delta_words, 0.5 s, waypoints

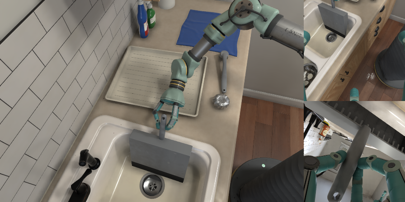R -4 704 328, -33 37 -87, 94 3 -34, 13, tips 0 -22 146, 5 10 141, -6 10 141. L 276 483 -107, -26 64 72, 80 -28 53, 142, tips 0 82 147, 71 -41 147, -71 -41 147. Camera 801, -6 84 53, 100 7 0

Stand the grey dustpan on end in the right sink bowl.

R right 2 up 4 away 7 tipaway 2 tipright 1 open 5t500497500i502501500m498501500 L away 1 tipaway 0
